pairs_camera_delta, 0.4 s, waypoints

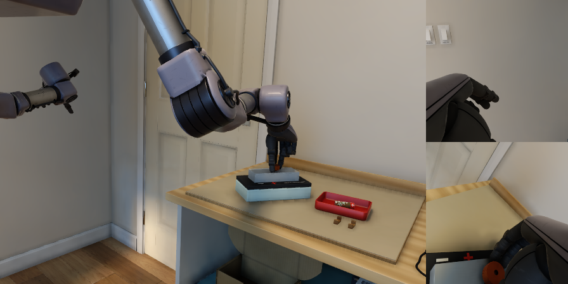R 180 69 986, -4 98 17, 42 -14 90, 34, tips 15 22 125, 23 72 125, 5 71 125, -11 40 66, -27 38 59. L -593 -140 1306, 5 65 76, 85 36 -37, 96, tips 15 12 123, 26 -105 124, 5 -106 125, -16 -106 122, -40 -102 103. Base. Camera 1151, 5 -98 -20

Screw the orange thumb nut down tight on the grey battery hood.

R: position x=-1 y=-2 z=+0 rotation rx=+2.9 ry=-37.6 rz=-6.5 grip=-13 thumb thumb_x=+0 thumb_y=+9 thumb_z=-1 index index_x=-1 index_y=-6 index_z=+0 middle middle_x=+0 middle_y=-7 middle_z=+0 ring ring_x=+0 ring_y=+0 ring_z=+0 little little_x=+0 little_y=+0 little_z=+0 | L: position x=+0 y=+0 z=+0 rotation rx=+0.1 ry=-0.1 rz=+0.0 | base forward=+0 left=+0 turn_left=+0.0
